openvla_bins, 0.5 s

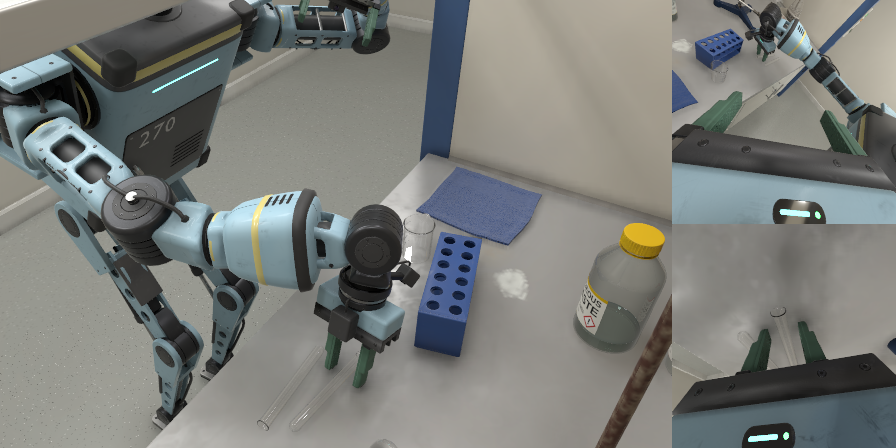R 14 202 808, -16 88 44, 78 39 -48, 39. L -1 -349 1014, -17 89 -43, -94 -28 -21, 110. Camera 672, -1 -79 -62

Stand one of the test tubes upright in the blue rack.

129 128 128 128 128 128 0 128 128 128 128 128 128 255
